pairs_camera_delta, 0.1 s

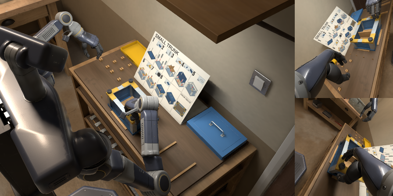R -67 91 1350, 0 65 76, -52 -65 56, 53, tips 15 13 124, 24 80 125, 7 80 125, -10 40 66, -21 39 60. L -284 -222 1512, 0 66 75, -100 -6 5, 34, tips 15 -22 124, 24 -72 126, 6 -71 125, -10 -40 66, -22 -39 60. Base. Camera 1222, 0 -65 -76

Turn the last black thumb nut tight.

R: position x=-21 y=-11 z=+9 grip=+1 thumb thumb_x=+0 thumb_y=+0 thumb_z=+0 index index_x=+0 index_y=+1 index_z=+0 middle middle_x=+0 middle_y=+0 middle_z=+0 ring ring_x=+0 ring_y=+0 ring_z=+0 little little_x=+0 little_y=+0 little_z=-1 | L: position x=+0 y=+0 z=-1 grip=+1 thumb thumb_x=+0 thumb_y=+0 thumb_z=+0 index index_x=+0 index_y=+0 index_z=+0 middle middle_x=+0 middle_y=+0 middle_z=+0 ring ring_x=+0 ring_y=+0 ring_z=+0 little little_x=+0 little_y=+0 little_z=+0 | base forward=+0 left=+0 turn_left=+0.0
